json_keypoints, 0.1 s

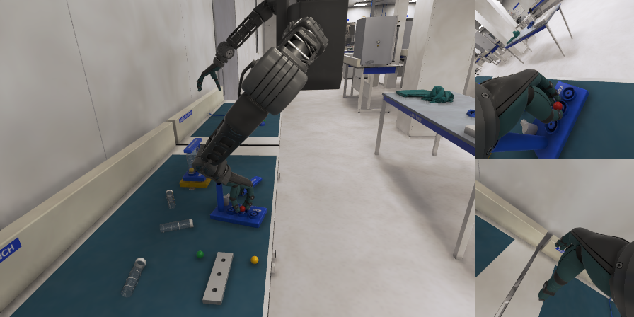R 505 -427 327, 0 0 -100, 100 0 0, 96, tips 15 -12 123, 21 106 124, 4 106 125, -13 107 122. L 230 328 49, 0 0 -100, 73 69 0, 17, tips 15 -28 125, 24 -61 125, 7 -60 126, -10 -43 56. Base. Camera 98 1121 555, 16 -91 -38, -99 -15 -5
{"right": {"points": [504.8, -427.2, 447.2, 447.0, -427.3, 327.1, 563.0, -427.3, 327.3], "thumb": [14.9, -12.0, 123.1], "index": [21.1, 105.6, 124.2], "middle": [3.9, 106.3, 125.3], "ring": [-12.6, 106.7, 121.6]}, "left": {"points": [230.3, 327.9, 169.0, 243.9, 340.7, 49.0, 216.8, 315.0, 49.0], "thumb": [15.1, -28.0, 124.7], "index": [24.0, -60.7, 125.2], "middle": [6.7, -59.9, 125.7], "ring": [-10.1, -43.3, 55.8]}, "base": [0.0, 0.0, 0.000]}

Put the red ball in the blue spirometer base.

{"right": {"points": [504.9, -427.2, 447.3, 447.0, -427.3, 327.2, 563.0, -427.3, 327.4]}, "left": {"points": [230.4, 327.9, 169.5, 252.8, 349.0, 49.5, 208.2, 306.8, 49.5], "thumb": [15.2, -14.9, 124.7], "index": [24.0, -75.8, 125.3], "middle": [6.7, -76.9, 125.7], "ring": [-10.1, -41.8, 59.8]}, "base": [0.0, -0.2, 0.000]}
